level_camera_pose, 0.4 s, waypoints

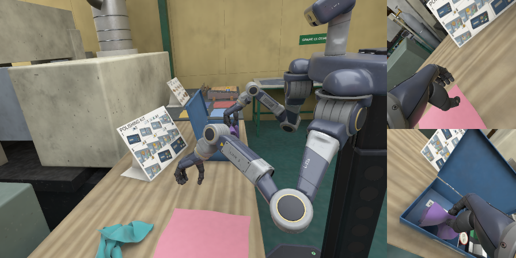R 178 443 1171, 0 100 0, -99 0 17, 0, tips 13 37 124, 21 50 126, 8 52 126, -13 48 122, -28 49 109. L -41 477 720, 0 100 -1, 90 -1 -43, 43, tips 15 -18 124, 21 -76 125, 4 -76 125, -12 -76 121, -28 -77 109. Base. Camera 603, -3 35 94, 100 8 0
R545611543500600500401500517000t500500500i500500500m500500500r500500500l500500500 L490619430500600499590499457043t500500500i500500500m500500500r500500500l500500500 B500500500

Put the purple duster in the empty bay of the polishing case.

R524632546500600500401500517000t506539479i497478489m497488493r500499500 L490619430500600500590499457043t500501500
